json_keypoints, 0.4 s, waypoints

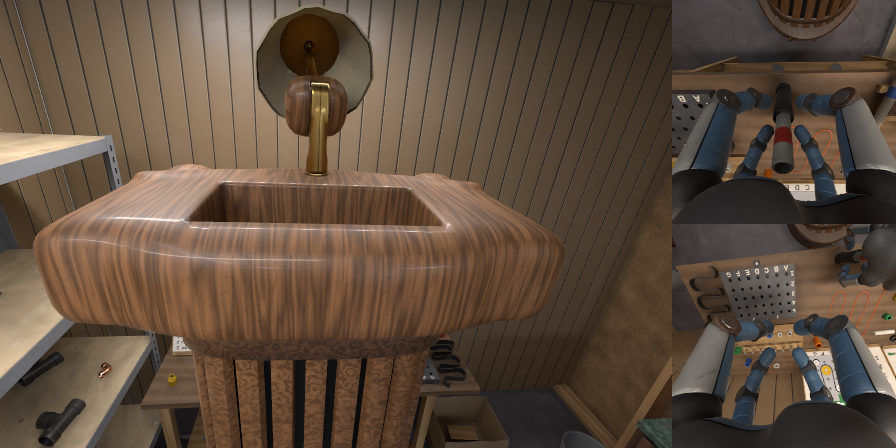R 500 -341 359, 0 0 -100, 76 64 0, 46, tips 0 -33 179, 32 0 179, 0 32 179, -32 0 179. L 400 -130 124, 0 0 -100, -71 71 0, 53, tips 0 36 178, 36 0 179, 0 -36 179, -37 0 179. Base. Camera -524 14 1127, 92 -10 -39, -8 -100 5
{"right": {"points": [500.3, -341.1, 479.3, 475.3, -362.0, 359.2, 525.5, -319.7, 359.4], "thumb": [0.0, -33.0, 178.6], "index": [32.2, 0.0, 178.7], "middle": [-0.1, 32.2, 178.7], "ring": [-32.2, 0.0, 178.7]}, "left": {"points": [400.0, -129.4, 244.1, 374.3, -103.8, 124.1, 425.9, -155.3, 124.2], "thumb": [0.0, 36.3, 178.4], "index": [36.2, 0.2, 179.0], "middle": [0.1, -36.3, 178.7], "ring": [-36.5, 0.0, 178.6]}, "base": [0.0, 0.0, 0.000]}

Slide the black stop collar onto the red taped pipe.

{"right": {"points": [500.3, -341.1, 479.3, 475.1, -362.0, 359.2, 525.5, -319.5, 359.3], "thumb": [0.0, -33.8, 179.0], "index": [32.6, 0.0, 178.9], "middle": [-0.1, 32.6, 178.9], "ring": [-32.6, 0.0, 178.9]}, "left": {"points": [416.4, -114.7, 346.2, 390.6, -88.8, 226.2, 442.1, -140.4, 226.2], "thumb": [0.0, 35.6, 178.4], "index": [36.0, 0.3, 179.0], "middle": [0.2, -36.1, 178.7], "ring": [-36.7, -0.2, 178.6]}, "base": [0.1, 0.0, 0.000]}
